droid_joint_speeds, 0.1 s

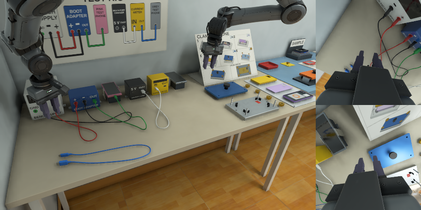R joints -36 37 -11 133 -62 -77 136, 172 -256 148, 13 -11 -99, -65 -76 -1, 29. L joints 30 67 -61 84 -51 -15 100, 418 474 112, 15 -5 -99, 10 -99 6, 29. Torso joints 622. Base. Camera -297 722 543, 55 -66 -52, -77 -64 1

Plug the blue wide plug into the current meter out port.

[0.00, 0.00, 0.00, 0.00, 0.00, 0.00, 0.00, 0.69, -0.43, 0.31, 0.10, 0.27, 0.21, -0.02, 0.95, 0.69, 0.000, 0.000, 0.000, 0.00]
